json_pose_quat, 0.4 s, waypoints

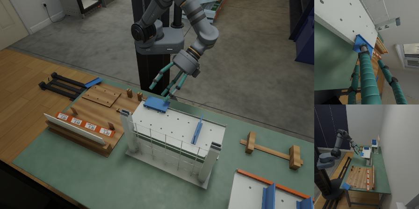R 569 37 206, 40 -65 -64, 64 -30 71, 80. Base. Camera 1125 27 768, -66 -1 -75, 2 100 -3
{"arm": {"position": [0.569, 0.037, 0.206], "rotation": [0.421, 0.806, 0.414, 0.031], "gripper": 0.080}, "base": [0.000, 0.000, 0.000]}

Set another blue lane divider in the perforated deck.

{"arm": {"position": [0.612, 0.016, 0.196], "rotation": [0.421, 0.807, 0.413, 0.031]}}
